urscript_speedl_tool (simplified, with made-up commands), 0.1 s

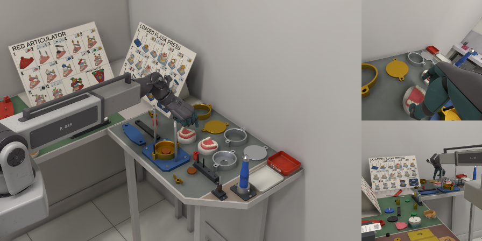R 14 1113 1571, 12 97 23, 89 0 -46, 42, tips 15 6 122, 15 89 122, 6 36 87, -9 31 78, -18 33 70. Base. Camera 2029, -1 57 82, 100 1 0

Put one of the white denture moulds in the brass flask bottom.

speedl(in_tool([-0.002, -0.003, 0.004, 0.00, 0.00, 0.00]), a=5)
rq_move(141)
set_thumb([0.000, 0.000, 0.000])
set_index([0.000, 0.000, 0.000])
set_middle([0.000, 0.000, 0.000])
set_ring([0.000, 0.000, 0.000])
set_little([-0.004, -0.001, 0.010])
set_base([0.000, 0.000, 0.00])
